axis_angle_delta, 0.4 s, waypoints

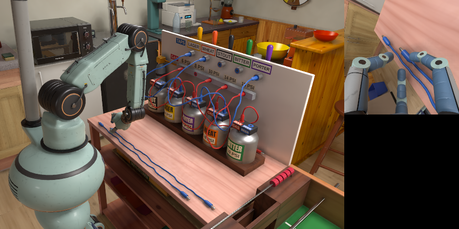R 320 270 46, -3 77 -64, 3 -64 -77, 35, tips 0 -26 147, 22 13 147, -22 13 147. Base. Camera -305 -945 844, 57 67 -47, 78 -63 3

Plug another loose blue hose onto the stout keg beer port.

position: 0.0 1.6 -1.9; rotation: 0.33 0.29 -0.90 0.1; gripper: 0.9; thumb: 0.0 1.4 -0.5; index: -1.6 -1.0 -0.7; middle: 1.5 -0.9 -0.7
base: 0.0 0.0 0.0
